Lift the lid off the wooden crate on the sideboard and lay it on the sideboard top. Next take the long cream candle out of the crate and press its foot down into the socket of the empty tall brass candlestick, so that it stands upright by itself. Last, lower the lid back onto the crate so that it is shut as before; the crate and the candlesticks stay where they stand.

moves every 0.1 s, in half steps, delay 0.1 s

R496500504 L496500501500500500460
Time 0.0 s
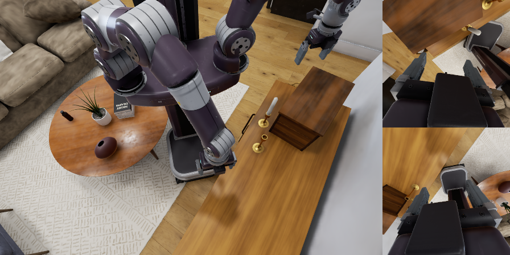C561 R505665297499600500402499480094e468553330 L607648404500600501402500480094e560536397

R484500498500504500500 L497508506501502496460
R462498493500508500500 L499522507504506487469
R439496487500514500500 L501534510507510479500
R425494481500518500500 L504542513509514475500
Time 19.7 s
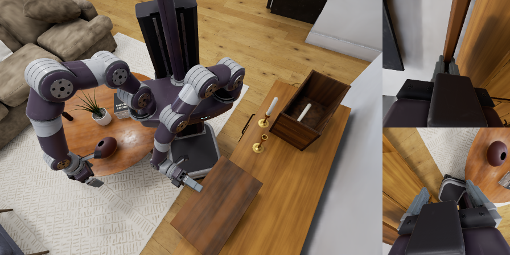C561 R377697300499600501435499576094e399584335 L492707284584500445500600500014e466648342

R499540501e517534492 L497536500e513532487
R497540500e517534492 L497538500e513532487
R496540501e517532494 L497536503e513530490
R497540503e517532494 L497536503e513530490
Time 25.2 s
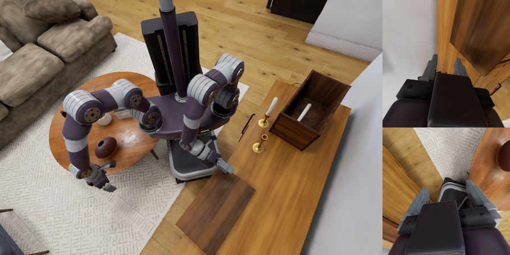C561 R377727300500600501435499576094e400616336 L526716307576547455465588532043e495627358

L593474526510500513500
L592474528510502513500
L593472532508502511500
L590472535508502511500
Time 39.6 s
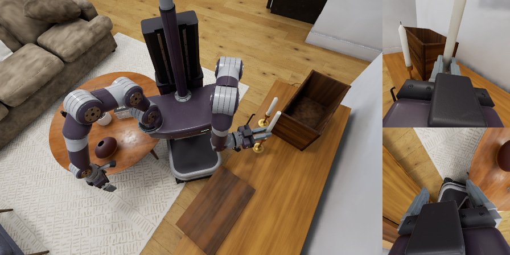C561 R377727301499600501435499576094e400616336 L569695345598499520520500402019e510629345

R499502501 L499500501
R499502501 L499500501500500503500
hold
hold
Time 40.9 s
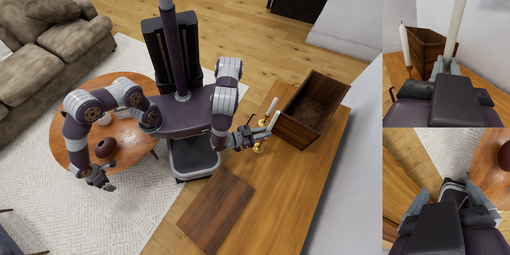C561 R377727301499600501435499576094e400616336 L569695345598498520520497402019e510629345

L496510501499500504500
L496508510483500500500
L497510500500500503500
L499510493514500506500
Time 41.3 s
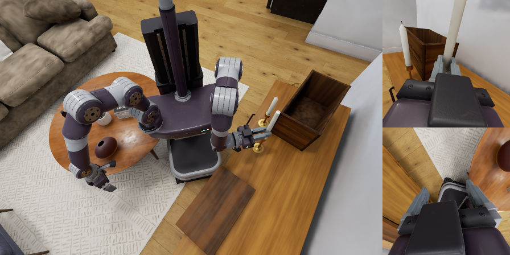C561 R377727301499600501435499576094e400616336 L569695345598498520520497402019e511629344

L497510503497500503500
L496508510484502501500
L497510500500502506500
L497510494514500506500
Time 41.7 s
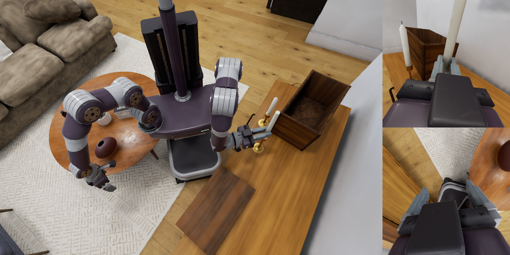C561 R377727301499600501435499576094e400616336 L569695345598498520520497402019e510629345

L494508503497500503500
L494508508484500501500
L497510500501500504500
L497510494514498506500
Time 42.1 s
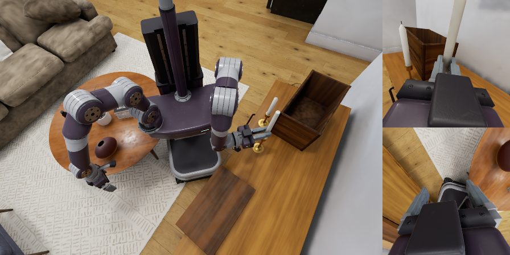C561 R377727301499600501435499576094e400616336 L569695345598498520520497402019e510629345

L497508503496500504500
L496508510482502501500
L497510500500500503500
L497510491517498506500
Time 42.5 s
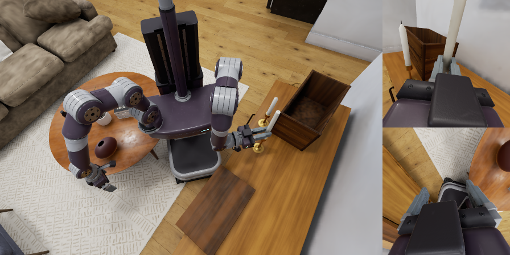C561 R377727301499600501435499576094e400616336 L569695345598499520520496402019e510629345

L496510501499500504500
L494508511480502500500
L494508506490500501500
L497510497507500504500
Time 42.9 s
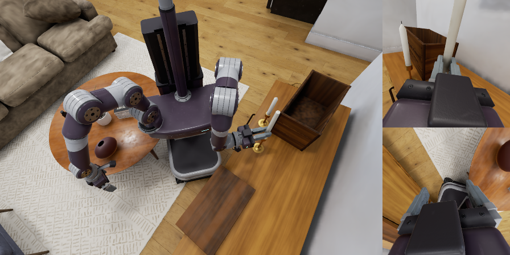C561 R377727301499600501435499576094e400616336 L569695345598498520520496402019e510629345

hold
L497510500501500504500
hold
hold
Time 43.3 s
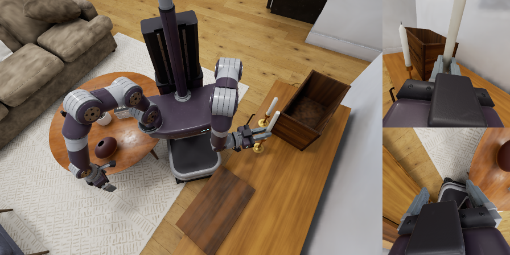C561 R377727301499600501435499576094e400616336 L569695345598498520520500402019e510629344

L497510500503500506500
L499512496508500509500
L500512497507500510500
L497512506490500504500
L496512510480500500500
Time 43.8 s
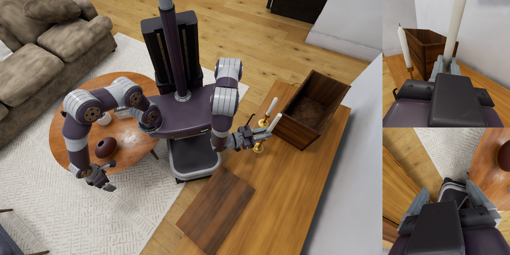C561 R377727301499600501435499576094e400616336 L570695344598500520520505402019e511628344

L497512500499500504500
L499514493514500509500
L497512503497500506500
L496512510482500501500
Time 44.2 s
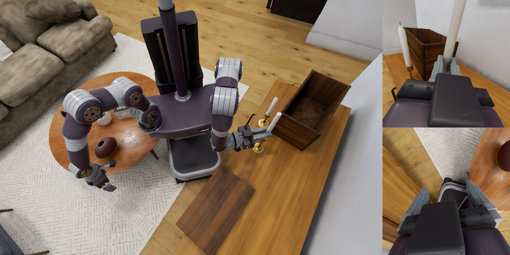C561 R377727301499600501435499576094e400616336 L570695344598499520520504402019e511629344

L497512500499500504500
L499514493514500509500
L497512503497500506500
L496512510482500501500
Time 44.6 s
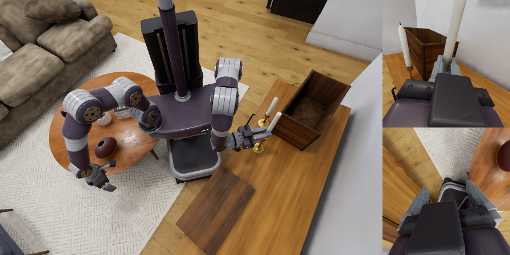C561 R377727301499600501435499576094e400616336 L570695344598500520520504402019e511628344

L497512500500500503500
L499514493515500507500
L497512503497500506500
L496512510483500503500
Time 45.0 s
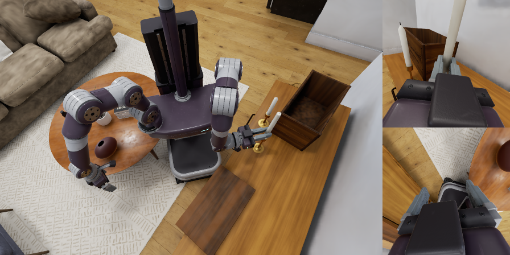C561 R377727301499600501435499576094e400616336 L570695344598499520520504402019e511629344

L497512500500500506500
L499514493513500507500
L497512503496500504500
L496512510482500501500
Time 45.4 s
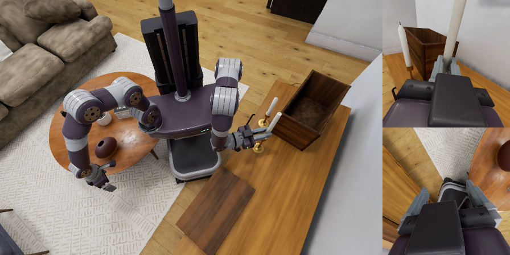C561 R377727301499600501435499576094e400616336 L570695344598500520520504402019e511628344

L497514500499500504500
L499514493515500507500
L497512503497500506500
L497512511480500503500
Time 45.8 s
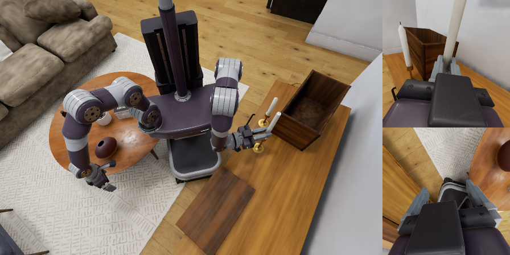C561 R377727301499600501435499576094e400616336 L570695344598499520520504402019e511628344

L497512506491500503500
L499512499506500506500
L499512499
hold
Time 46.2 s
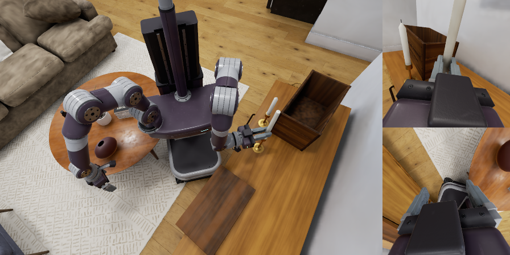C561 R377727301500600501435499576094e400616336 L570695345598500520520499402019e511628344

hold
L497508500
L497506500
L496502501500500503500
L494498503
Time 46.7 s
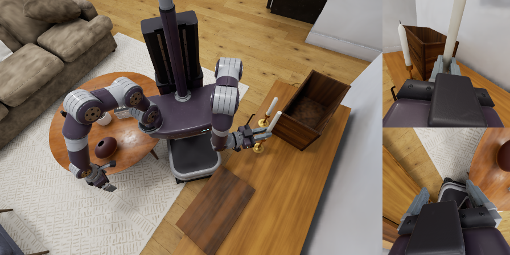C561 R377727301499600501435499576094e400616336 L570695345598501520520500402019e511628345

hold
hold
hold
hold
L496502499504500501500
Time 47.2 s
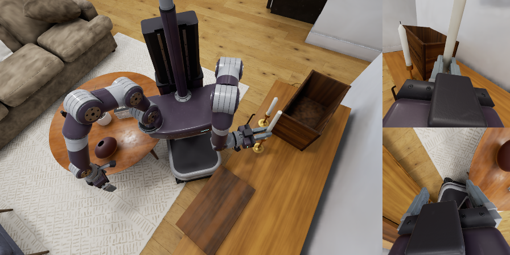C561 R377727301499600501435499576094e400616336 L570695345598502520520500402019e511627345

L496506496511500503500
L496508499503500500500
L494508511483500497500
L494510511
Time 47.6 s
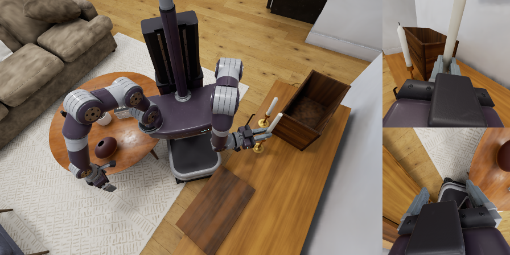C561 R377727301499600501435499576094e400616336 L570695345598501520520502402019e511627345

L496510496508500503500
L497510494
L496510507490500501500
hold
